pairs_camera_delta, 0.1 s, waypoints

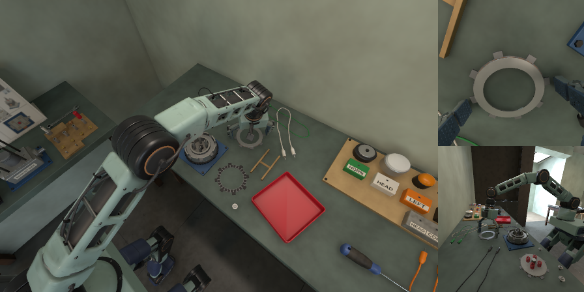R 127 -48 829, 6 35 94, -99 11 3, 138. Base. Camera 689, -9 -53 -84

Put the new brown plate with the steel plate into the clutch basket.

position x=+0 y=-1 z=+0 rotation rx=+0.0 ry=+0.0 rz=-0.1 grip=-15 | base forward=+0 left=+0 turn_left=+0.0
